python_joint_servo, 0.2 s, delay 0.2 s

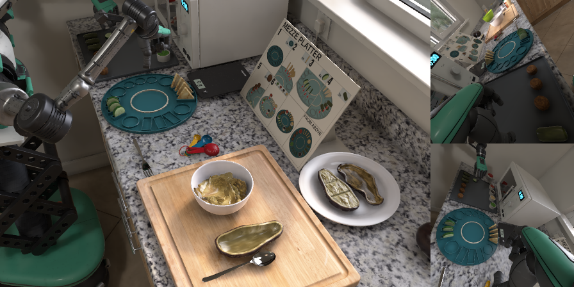R joints 130 68 -86 83 123 -95 -34, 472 -330 290, 0 0 -100, 50 87 0, 29, tips 16 16 107, 16 78 108, 6 43 75, -10 41 66, -21 39 59. L joints 84 80 -63 111 116 -70 -43, 457 258 97, 7 -3 -100, -33 94 -5, 35, tips 15 -12 125, 15 -81 126, 7 -44 74, -10 -40 66, -21 -39 60. Torso joints 220. Base. Camera 211 -1401 973, 29 68 -67, 92 -39 0
right.servo_j([2.274, 1.187, -1.497, 1.440, 2.140, -1.662, -0.593])
right.gripper.move(0.029)
right.move_thumb(0.016, 0.016, 0.107)
right.move_index(0.016, 0.078, 0.108)
right.move_middle(0.006, 0.043, 0.075)
right.move_ring(-0.010, 0.041, 0.066)
right.move_little(-0.021, 0.039, 0.059)
left.servo_j([1.468, 1.396, -1.106, 1.935, 2.021, -1.216, -0.749])
left.gripper.move(0.035)
left.move_thumb(0.015, -0.012, 0.125)
left.move_index(0.015, -0.081, 0.126)
left.move_middle(0.007, -0.044, 0.074)
left.move_ring(-0.010, -0.040, 0.066)
left.move_little(-0.021, -0.039, 0.060)
torso.move(0.220)
base.move(0.000, 0.000, 0.000)

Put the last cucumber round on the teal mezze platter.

right.servo_j([2.274, 1.187, -1.498, 1.439, 2.140, -1.663, -0.594])
right.move_thumb(0.015, 0.017, 0.107)
right.move_middle(0.006, 0.043, 0.074)
right.move_ring(-0.010, 0.041, 0.065)
left.servo_j([1.383, 1.425, -1.075, 1.667, 2.128, -1.359, -1.407])
left.move_thumb(0.014, -0.012, 0.125)
